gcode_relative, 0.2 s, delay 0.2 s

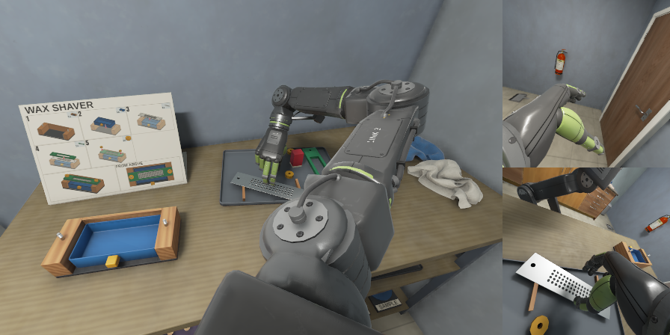R 188 -567 76, 1 1 -100, 0 100 1, 53, tips 15 13 124, 24 81 125, 6 81 125, -10 40 66, -21 39 60. L 461 257 494, 78 -35 -52, -51 -84 -20, 96, tips 15 12 123, 21 -106 124, 4 -106 125, -13 -107 122, -28 -104 102. Base. Head -67 40. Camera 53 -80 521, 30 -70 -64, -92 -40 0

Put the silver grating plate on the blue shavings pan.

T1 G91 G1 X-0.2 Y-0.1 Z-4.8
